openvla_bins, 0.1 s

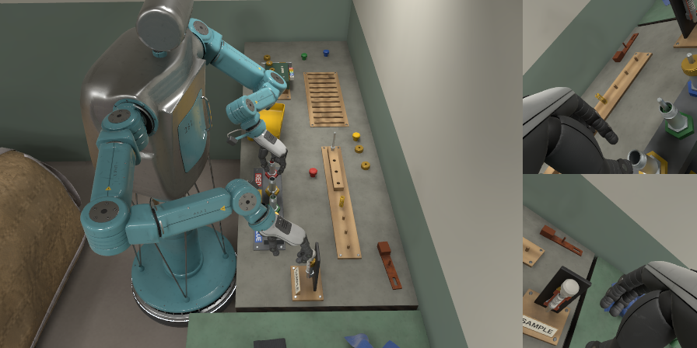R 65 195 1130, 1 71 71, 97 17 -18, 42, tips 15 18 124, 24 75 126, 7 76 125. L 38 -14 1450, 1 72 69, -95 -21 24, 14, tips 16 -26 124, 16 -65 126, 6 -45 63. Base. Camera 1139, -1 -71 -71

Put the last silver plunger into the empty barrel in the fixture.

128 128 128 128 128 128 112 128 128 128 128 128 128 128 128 128 138 114 127 128 128 127 37 128 128 128 128 128 128 128 128 130 128 128 128
